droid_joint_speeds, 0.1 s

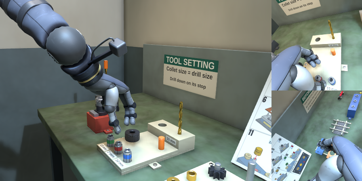R joints 133 58 -99 132 -97 98 -10, 470 -228 1219, 65 38 -66, 18 -92 -35, 96, tips 15 -12 123, 21 106 124, 4 106 125, -13 107 122, -28 104 102. L joints -33 119 9 139 36 -52 126, 437 298 962, 12 -22 -97, -88 -48 0, 41, tips 15 -19 124, 23 -75 126, 6 -75 126, -10 -40 66, -22 -39 59. Torso joints 702. Camera 172 -138 1169, 55 80 -24, 82 -57 1

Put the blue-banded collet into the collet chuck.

[0.00, 0.00, 0.00, 0.00, 0.00, 0.00, 0.00, 0.00, 0.000, 0.000, 0.000, 0.000, 0.000, 0.000, 0.000, 0.000, 0.000, 0.000, 0.000, 0.000, 0.000, 0.000, 0.000, -0.35, -0.02, 0.08, -0.06, -0.41, 0.30, -0.19, 0.57, 0.000, 0.000, 0.000, 0.000, 0.000, 0.000, 0.000, 0.000, 0.000, 0.000, 0.000, 0.000, 0.000, 0.000, 0.000, 0.000]
